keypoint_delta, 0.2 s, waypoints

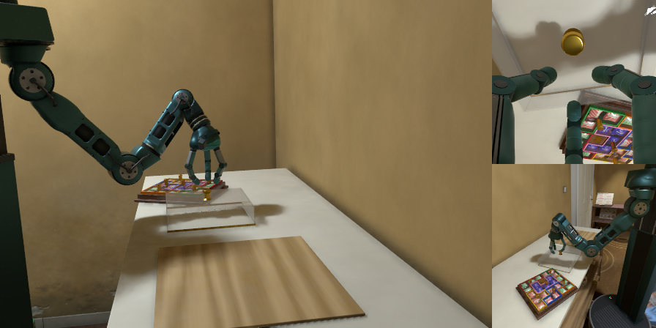R -128 305 1440, 0 100 1, -87 0 50, 47, tips 0 -31 153, 28 16 153, -27 16 153. Base. Camera 1214, -1 18 98, 100 3 0

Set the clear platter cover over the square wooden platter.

R503502470495500498505501498t500500500i500500500m499500500 B500500500
